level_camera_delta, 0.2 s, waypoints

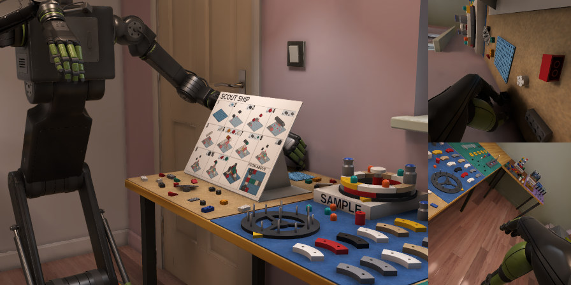R -352 69 1342, 0 100 0, 57 0 -82, 96, tips 15 -12 123, 21 106 124, 4 106 125, -13 107 122, -28 104 102. L 291 396 1825, 63 74 23, -35 1 94, 3, tips 15 -34 125, 16 -61 126, 6 -44 75, -10 -40 66, -22 -39 59. Base. Camera 416, 0 17 98, 100 1 0

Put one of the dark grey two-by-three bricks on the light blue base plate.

R500500500 L494498497500500500503t498502500i500500500m500500500r500500500l501500501 B500500500
